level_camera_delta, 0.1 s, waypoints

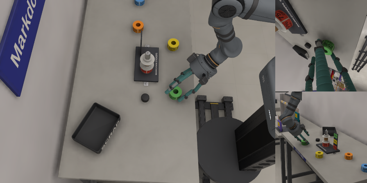R 172 1042 507, -64 71 -30, 64 71 30, 75. Camera 1902, 1 90 44, 100 -2 0

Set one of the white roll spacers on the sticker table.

R500496500500500500499
